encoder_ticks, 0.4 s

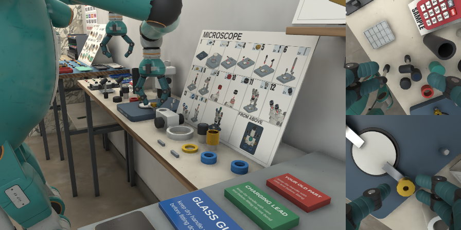R joints 75 36 -77 95 -106 81 -62, 423 -64 53, -1 -1 -100, 72 -69 0, 32, tips 0 -25 145, 12 24 146, -12 24 146. L joints 70 74 -63 109 -91 85 19, 428 295 172, 0 0 -100, 86 -51 0, 57, tips 0 38 136, 12 -37 137, -12 -37 137. Torso joints 486. Base. Camera 34 -898 305, 46 83 -31, 87 -49 0
2896,2460,1171,3132,844,2970,1347,32,0,-25,145,12,24,146,-12,24,146,2844,2896,1330,3283,1013,3018,2264,57,0,38,136,12,-37,137,-12,-37,137,486,0,0,2048

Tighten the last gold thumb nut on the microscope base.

2932,2474,1119,3141,872,2927,759,32,0,-25,145,12,24,146,-12,24,147,2844,2896,1330,3283,1013,3018,2264,58,0,38,135,12,-37,137,-12,-37,137,486,0,0,2048
